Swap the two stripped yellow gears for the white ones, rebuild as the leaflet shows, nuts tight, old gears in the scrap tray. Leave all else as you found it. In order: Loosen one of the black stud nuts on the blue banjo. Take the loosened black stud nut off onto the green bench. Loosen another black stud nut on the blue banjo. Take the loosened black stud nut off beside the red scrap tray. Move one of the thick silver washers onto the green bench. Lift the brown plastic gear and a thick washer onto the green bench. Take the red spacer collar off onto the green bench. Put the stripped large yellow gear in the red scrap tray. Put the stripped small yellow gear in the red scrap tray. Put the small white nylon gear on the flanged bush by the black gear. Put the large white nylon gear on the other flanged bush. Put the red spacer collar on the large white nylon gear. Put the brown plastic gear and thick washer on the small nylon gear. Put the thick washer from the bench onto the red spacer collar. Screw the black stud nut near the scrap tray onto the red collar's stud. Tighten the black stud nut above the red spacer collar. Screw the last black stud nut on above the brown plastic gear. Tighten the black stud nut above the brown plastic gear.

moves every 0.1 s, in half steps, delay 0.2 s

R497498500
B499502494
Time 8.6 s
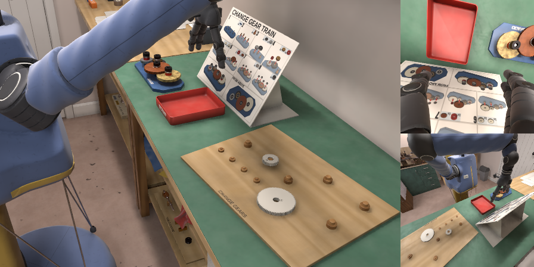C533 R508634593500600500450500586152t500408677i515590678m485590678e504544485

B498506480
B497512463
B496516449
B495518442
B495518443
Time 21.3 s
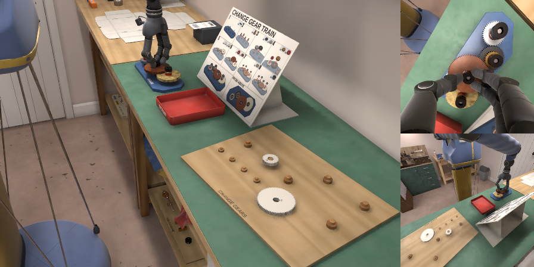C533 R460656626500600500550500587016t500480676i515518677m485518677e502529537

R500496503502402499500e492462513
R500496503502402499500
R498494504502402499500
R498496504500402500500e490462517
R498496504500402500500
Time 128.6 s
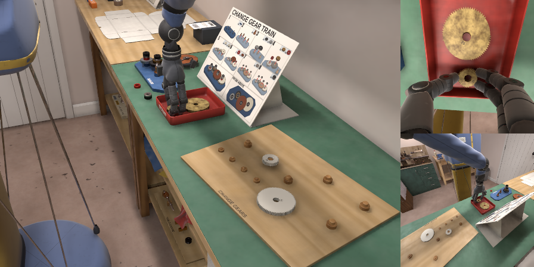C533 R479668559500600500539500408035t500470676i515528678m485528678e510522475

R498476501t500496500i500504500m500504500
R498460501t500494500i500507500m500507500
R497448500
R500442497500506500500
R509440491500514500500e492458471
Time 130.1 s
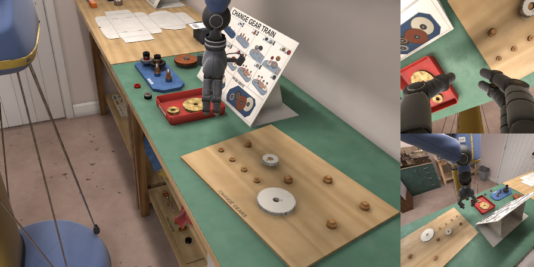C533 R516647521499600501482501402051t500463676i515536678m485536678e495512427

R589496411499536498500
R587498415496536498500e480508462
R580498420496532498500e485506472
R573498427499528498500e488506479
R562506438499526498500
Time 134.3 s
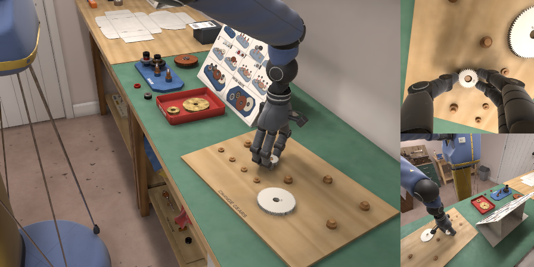C533 R551666484500600500434500425035t500471676i515528678m485529678e489525413

R496472501m500490498
R496466501
R498456504
R494450509
R480442527
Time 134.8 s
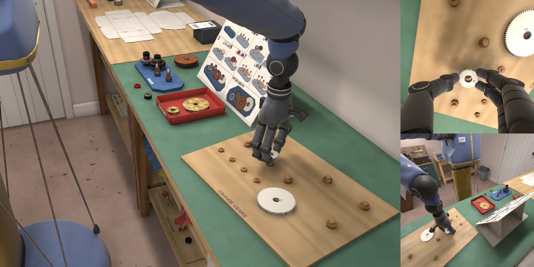C533 R550660484500600500434500425033t500472676i515528678m485528678e487521412

R466440549
R449458576e515482528
R435480598e525490541
R430492608e530500552
R428496606e532506558
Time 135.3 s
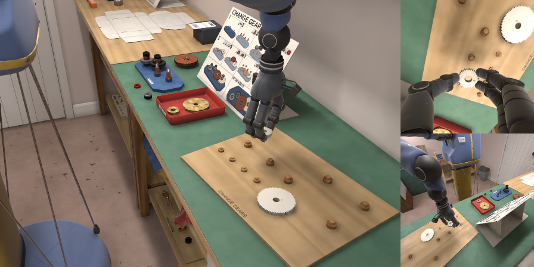C533 R542647497501600500434500425033t500472676i515528678m485528678e490516416

R427498607501500502500e532504561
R428498606e532502568
R427498607
R427496607
R428496606
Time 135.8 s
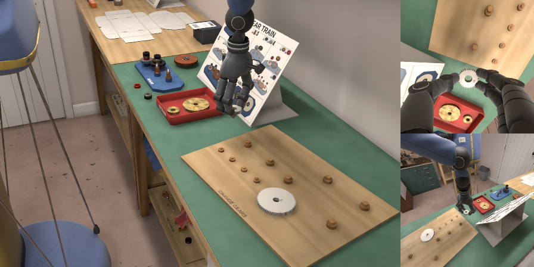C533 R524647527501600500434500425033t500472676i515528678m485528678e499516436

R428498606501500502500e528508591
R428498606e525506593
R427496607e522510602
R427498604e518512600
R430496608501502502500e515512605
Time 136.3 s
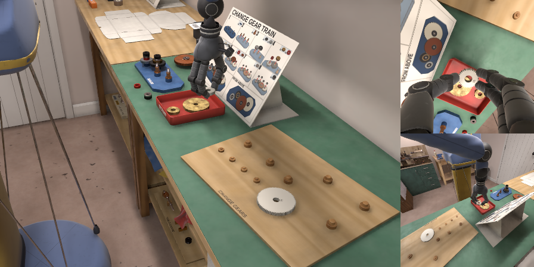C533 R505647557500600500434500425033t500472676i515528678m485528678e508517463

R428498606e510516606
R428496606e504514611
R427498604e498514613
R428496606
R430496605
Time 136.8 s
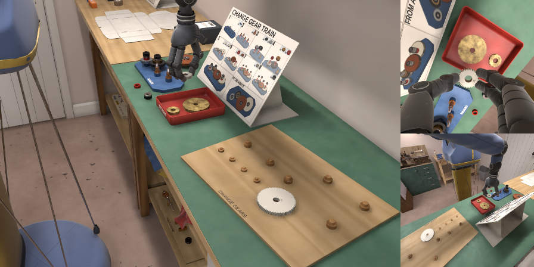C533 R486647587500600500433500425033t500472676i515528678m485528678e510520495

R431498602
R435500594
R443498585e478510590
R451498572e477506578
R459502559e480506564
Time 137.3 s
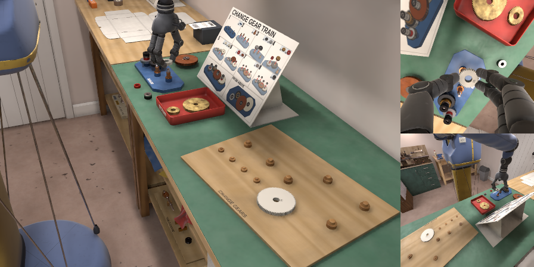C533 R468647615500600500433500425033t500472676i515528678m485528678e505523525

R474514539e488518538
R484526519
R491526509
R497516502
hold
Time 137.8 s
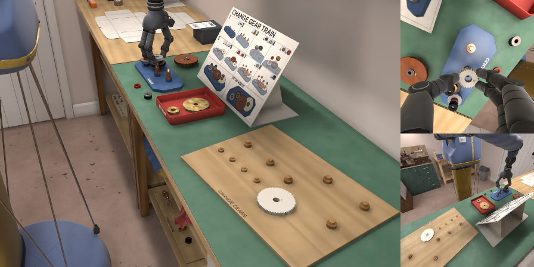C533 R461651627500600500433500425033t500472676i515528678m485528678e502527536

hold
hold
Rt500512497m500489497
hold
hold
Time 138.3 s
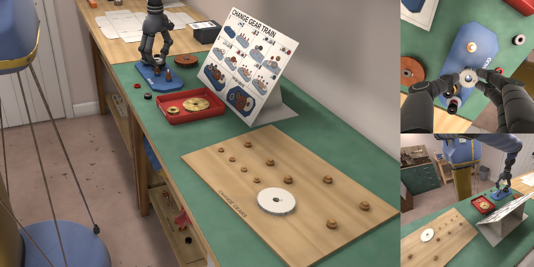C533 R461653627500600500434500425033t500472676i515528678m485528678e502528536

R498500501
hold
hold
hold
R495502504500502500500
R494504505
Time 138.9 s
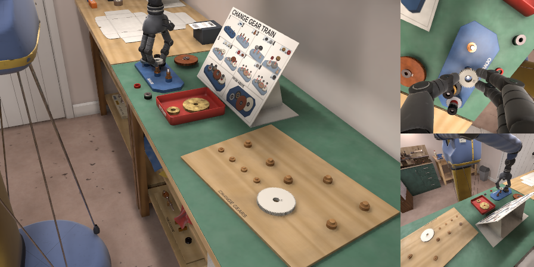C533 R461653627500600500434500425033t500472676i515528678m485528678e502528536

R495508504
R497512502
R497512502
R498508501
R498506501
